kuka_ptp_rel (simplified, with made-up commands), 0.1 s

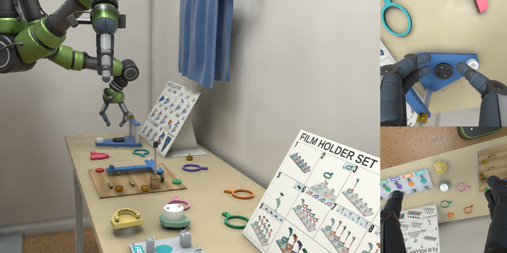R joints 38 -4 135 -35 -105 -138, 301 -470 392, 0 1 -100, 14 99 1, 126, tips 0 -75 146, 12 74 147, -12 74 147. L joints 4 9 71 -18 -113 -30, 453 274 108, 4 -1 -100, -91 41 -4, 39, tips 0 29 145, 12 -28 146, -12 -28 147. Torso joints 831. Base. Camera 149 -1443 481, 34 91 -22, 94 -35 3

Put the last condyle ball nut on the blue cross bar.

L: PTP_REL {A1 -1.70, A2 -1.07, A3 0.19, A4 1.10, A5 0.40, A6 1.97}
L: GRIP(39.3)
